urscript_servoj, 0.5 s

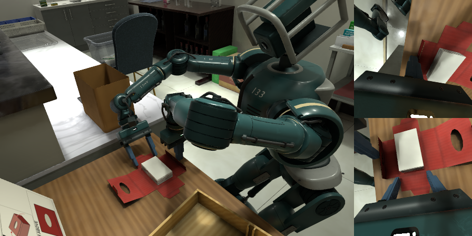R joints 99 9 -111 61 -36 73 -88, 487 51 16, -36 47 -81, 80 61 0, 69. L joints 120 25 -117 116 111 -67 28, 366 66 29, 1 -2 -100, 80 61 -1, 0. Torso joints 250. Base. Camera 354 718 600, 1 -84 -54, -100 2 -6
servoj([1.7202, 0.1484, -1.9369, 1.0722, -0.6231, 1.2679, -1.5334]) # right
rq_move(96) # right
servoj([2.1028, 0.4327, -2.0385, 2.0302, 1.9297, -1.1613, 0.4901]) # left
rq_move(255) # left
set_torso([0.250])
set_base([0.000, 0.000, 0.0000])

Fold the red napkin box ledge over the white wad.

servoj([1.7019, 0.1382, -1.9497, 1.0612, -0.6369, 1.2574, -1.5387]) # right
rq_move(95) # right
servoj([2.0685, 0.4256, -2.0587, 2.0280, 1.8910, -1.1350, 0.5002]) # left
set_torso([0.249])
set_base([0.000, 0.000, 0.0001])
